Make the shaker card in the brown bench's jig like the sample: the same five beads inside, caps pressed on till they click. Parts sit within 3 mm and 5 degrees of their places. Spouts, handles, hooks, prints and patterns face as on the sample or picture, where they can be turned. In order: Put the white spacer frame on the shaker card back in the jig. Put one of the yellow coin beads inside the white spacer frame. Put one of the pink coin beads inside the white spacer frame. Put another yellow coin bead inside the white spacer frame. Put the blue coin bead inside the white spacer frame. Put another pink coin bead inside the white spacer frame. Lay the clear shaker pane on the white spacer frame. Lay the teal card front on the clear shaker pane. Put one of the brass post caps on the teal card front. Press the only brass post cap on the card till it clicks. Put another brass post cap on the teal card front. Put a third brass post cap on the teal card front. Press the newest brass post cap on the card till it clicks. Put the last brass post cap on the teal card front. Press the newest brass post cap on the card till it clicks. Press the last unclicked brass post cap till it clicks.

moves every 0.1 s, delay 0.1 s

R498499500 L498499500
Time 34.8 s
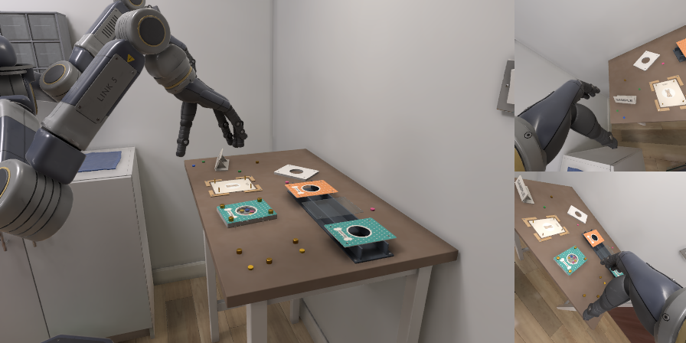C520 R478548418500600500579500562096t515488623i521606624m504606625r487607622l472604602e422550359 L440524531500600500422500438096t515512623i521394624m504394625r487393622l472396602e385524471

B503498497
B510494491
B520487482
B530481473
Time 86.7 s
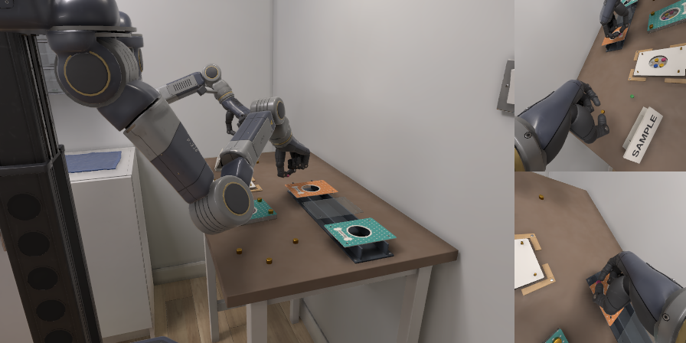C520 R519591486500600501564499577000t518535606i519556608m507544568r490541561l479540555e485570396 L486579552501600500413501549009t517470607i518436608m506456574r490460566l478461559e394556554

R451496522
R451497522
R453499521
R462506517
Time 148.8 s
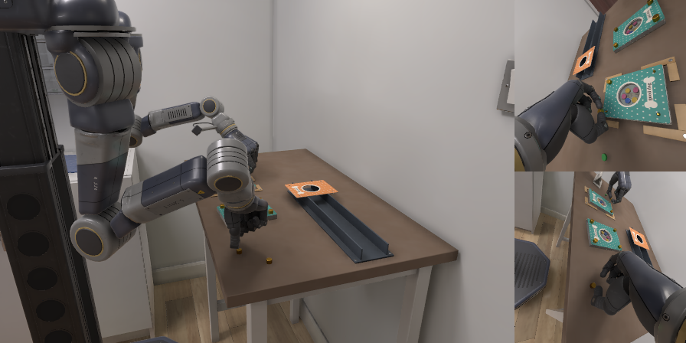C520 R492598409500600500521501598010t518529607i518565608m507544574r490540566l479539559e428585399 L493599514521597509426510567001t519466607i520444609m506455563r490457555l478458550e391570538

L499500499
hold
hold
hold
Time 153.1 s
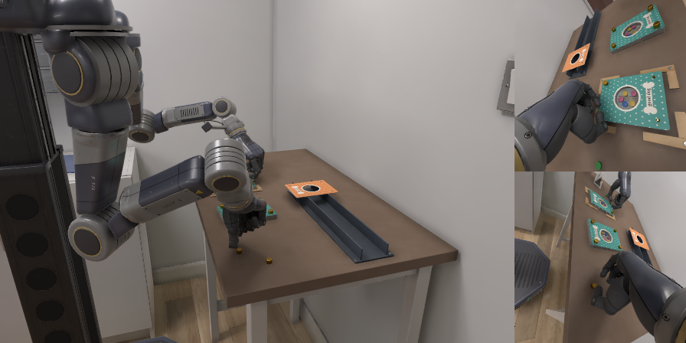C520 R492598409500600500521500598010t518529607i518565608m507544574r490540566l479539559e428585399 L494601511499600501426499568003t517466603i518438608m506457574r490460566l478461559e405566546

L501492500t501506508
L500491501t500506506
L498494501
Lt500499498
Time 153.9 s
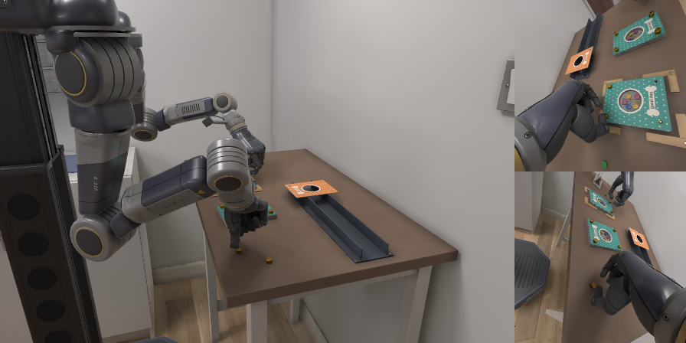C520 R492599409500600500521501598010t518529607i518565608m507544574r490540566l479539559e427585399 L495598511499600500426499568006t518468607i518438608m506457574r490460566l478461559e405565547

R497514500 L499480503500499499500t500500499
R498515500 L497472509500497500500
R499512499t500505500i500495500 L494471521500495500500t499508500i498492499
R499506499 L491478535500494500500t499512501i498488499e487488510
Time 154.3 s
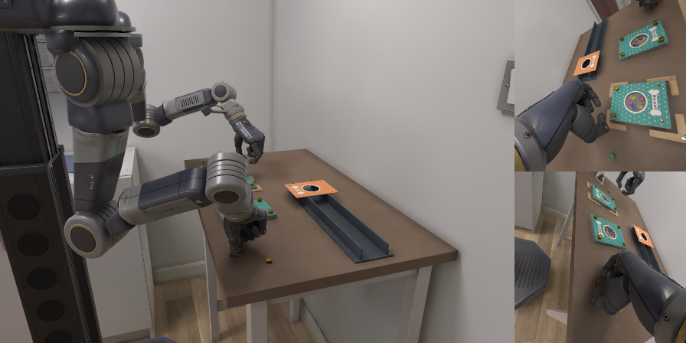C520 R492605409500600500521500598009t518530607i518564608m507544574r490540566l479539559e424584401 L494587516500600500424500565008t517469606i518436608m506457574r490460566l478461559e406562551

L489485547500493500500i498489500e481489507
Rt500502500i501495500 L488489552500493499500t499507500e481491505
Ri501495500 L487490550500493500500e483492504
Rt500501500 L488490547500493500500t500501499e487491504
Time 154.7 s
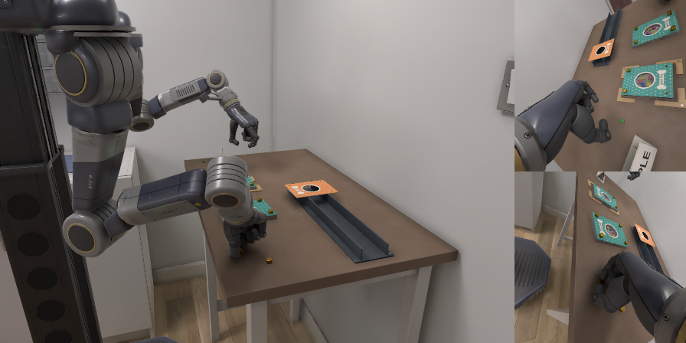C520 R491605410500600499521501598001t518534607i519558608m507544574r490540566l479539559e424584401 L489581538500600500417500556024t516481607i516426608m506457574r490460566l478461559e398558553

R500500499t500500499i500498499 L491492539500494500500e491492504
Rt501507495i501493495m500500497r500500498l500500498 L494495527500494500500e494495503
R500497499t502513492i502488492r500500497 L496496515
R499489499t502515491i503487491m500500497l500500497 L498498505501498500500
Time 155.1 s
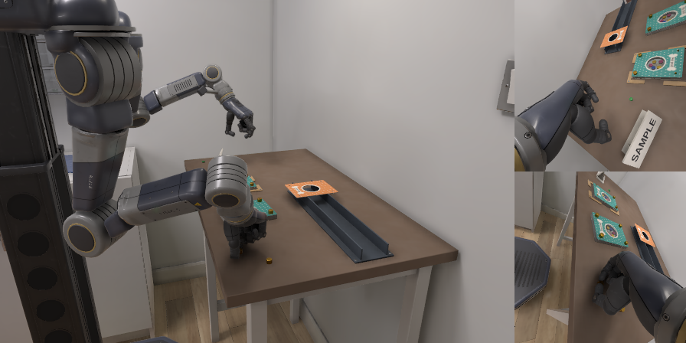C520 R492605410500600499521501598001t518534606i519556608m507544572r490540564l479539558e424584401 L486579551501600499413501549024t517481606i516426608m506457574r490460566l478461559e395555554

R498484504t502515492i502486492m500500497r500500497
R497482512t501510495i499490494m500500497r500500497l501501498 L499500499500500500500
R494484523501500500500i501490495m500500497l501501498
R490490537m500500497r500500497l501501498
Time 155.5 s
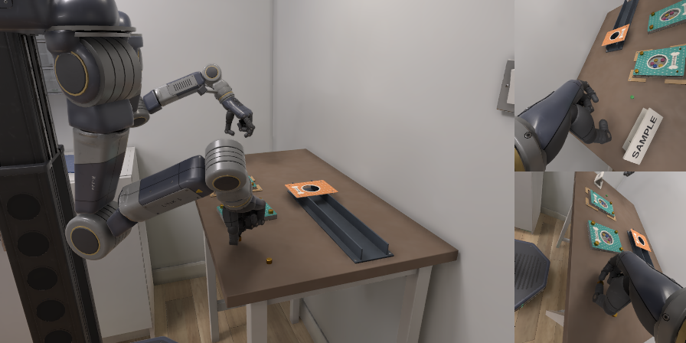C520 R490597415500600500521500598001t518535606i518557608m507544569r490540561l479540555e425584399 L486579551501600500413501549024t517481606i516426608m506457574r490460566l478461559e394555554

R488495547i502490494m500500497l500500498
R487497551t501512494i502489493m500500497r500501497l500500498
R487497552t502514493i503487492m500500497l500500498
R487496553t502516491i503485490m500500497
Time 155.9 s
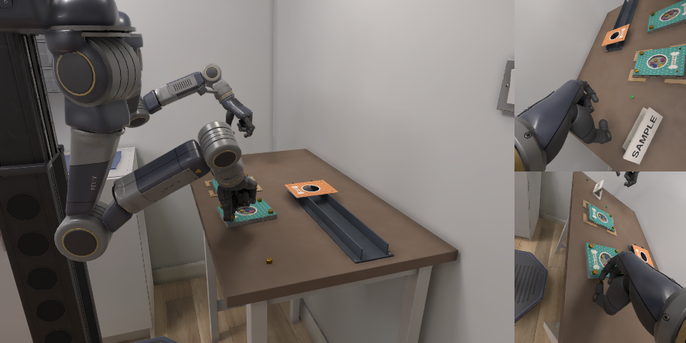C520 R485596437500600499521501598001t517535606i518557608m507544565r491541558l479540553e421583396 L486579551501600500413501549024t517481606i516426608m506457574r490460566l478461559e394555554

R487496552t503518489i504483488m500501498r499501498l500501499
R487497552501500500500t503520488i504481487l500501499
R488497552t503522486i504480485r499501499
R488496552r500502499
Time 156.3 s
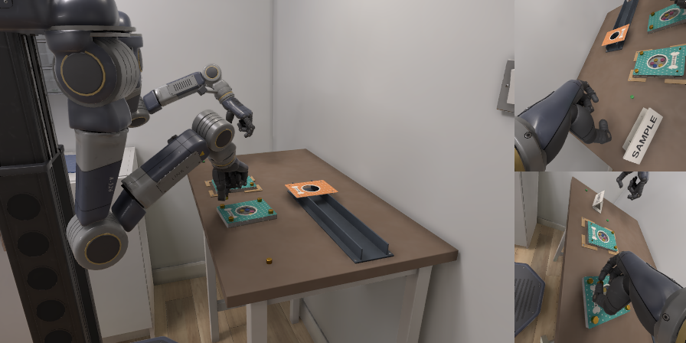C520 R480594461500600499521501598001t518535607i519556608m507545563r490542556l478541551e432585391 L486579551501600500413501549024t517481606i516426608m506457574r490460566l478461559e394555554

R488496552
R488497551
R489499544e550492514
R492504533
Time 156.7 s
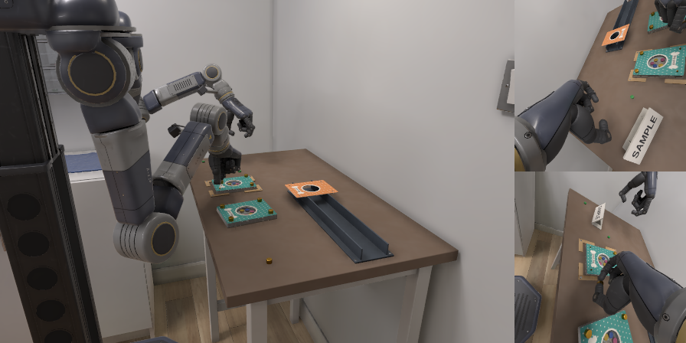C520 R475593483500600500520500598001t517535607i519556608m507545563r490543556l478541551e455584395 L486579551501600500413501549024t517481606i516426608m506457574r490460566l478461559e394555554

R496509521
R498513509
R500512501t503520487i504481486
R500506499t502516490i503484489m500500499l500501499
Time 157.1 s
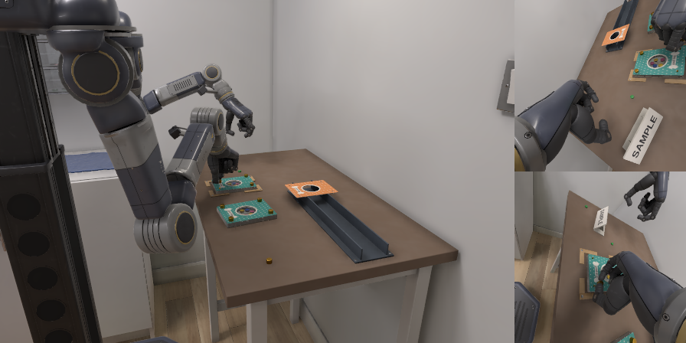C520 R474598489500600500521500598001t518535607i519556608m507545563r490543556l478541551e457583396 L486579551501600500413501549024t517481606i516426608m506457574r490460566l478461559e394555554

R500501499500500500500t502512493i502488492m500501498r500501499
Rt502510494i502490493m500500499
hold
Rt502510495
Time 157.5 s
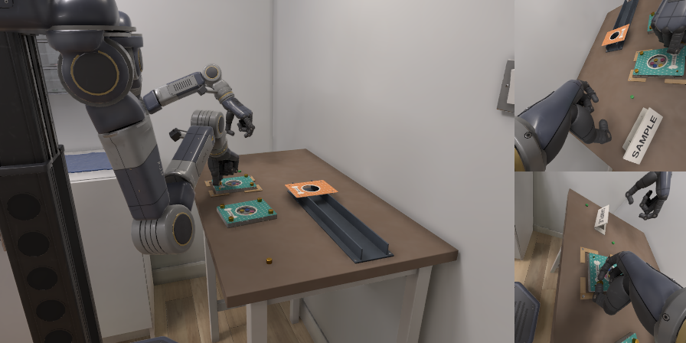C520 R474598489500600500521500598001t518535606i520556608m507545562r490544555l478542550e457583396 L486579551501600500413501549024t517481606i516426608m506457574r490460566l478461559e394555554

hold
R500500498 L499498497
R500500498m500500501r499499501
hold
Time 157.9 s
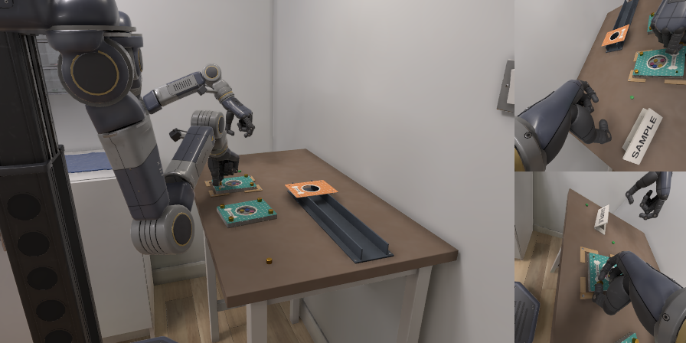C520 R474599489500600500521500598001t518534607i520556608m507545562r490543556l478542550e457583396 L486579551501600500413501549024t517481606i516426608m506457574r490460566l478461559e394555554

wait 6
R499503499
R498506499
R498506498
R499505498
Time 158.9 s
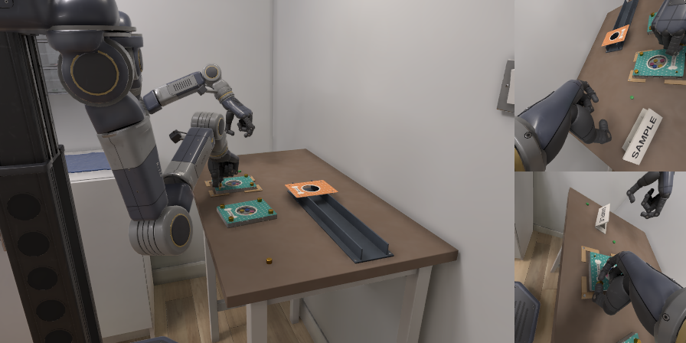C520 R474600489500600500521500598001t518534607i520556608m507545563r489543556l478542550e455584396 L486579551501600500413501549024t517481606i516426608m506457574r490460566l478461559e394555554

R500503499
hold
hold
hold
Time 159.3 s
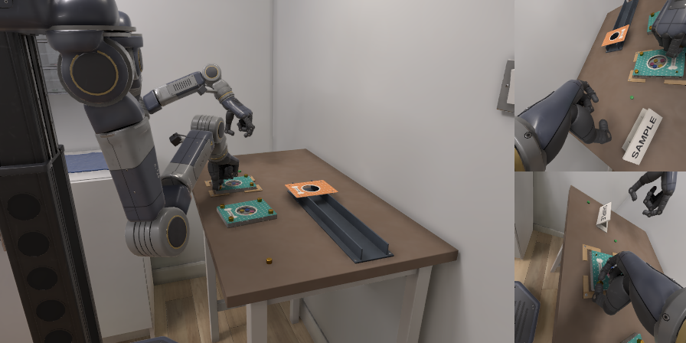C520 R474601489500600500521500598001t518534607i520556608m507545563r489543556l478542550e455584395 L486579551501600500413501549024t517481606i516426608m506457574r490460566l478461559e394555554

Rt501505498i501495497
Rt500500499i500499500
Rt500498500i500502500
Rt500497500i500503500
Rt500496501i500504500
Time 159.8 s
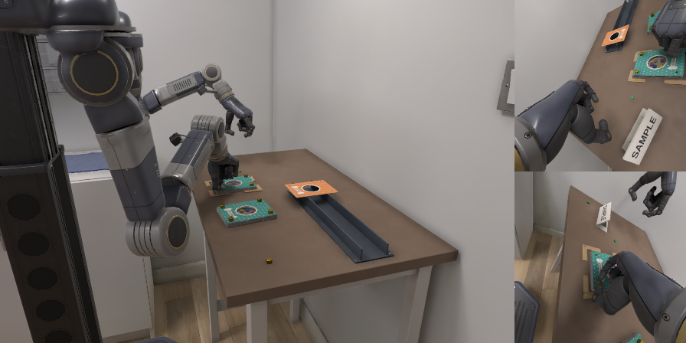C520 R474601489500600500521500598003t518533606i520558608m507545563r489543556l478542550e455584395 L486579551501600500413501549024t517481606i516426608m506457574r490460566l478461559e394555554

Rt500498500i499505500m500499502r500499502l500499501
Rt499500500m500499506r500498504l501498505
Rm500498507r501497505l500498503
R499497499i499500500m499499507r500499506l501498505
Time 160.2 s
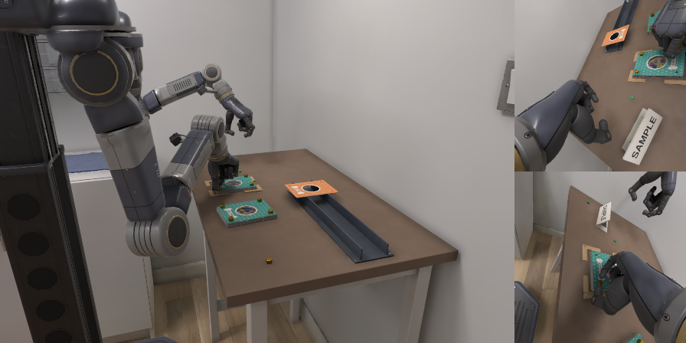C520 R474601489500600500521500598007t518531607i519562608m507544568r490541560l478540554e455584395 L486579551501600500413501549024t517481606i516426608m506457574r490460566l478461559e394555554

R500494501m499500506l500500503
R501494504r500500504l500500503
R502498507l500500502
R502503506r500500502
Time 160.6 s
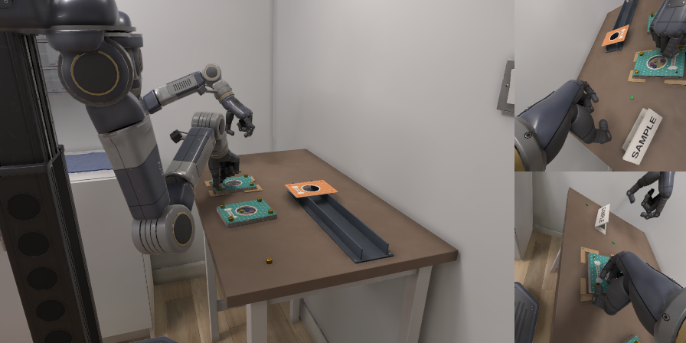C520 R475600491500600500521500598006t517531607i518562608m506544573r490540565l478540557e458583397 L486579551501600500413501549024t517481606i516426608m506457574r490460566l478461559e394555554

R501506503l501500501
R499508500m500500501r500500501l501500501
R499510499
R499513499 L500500499
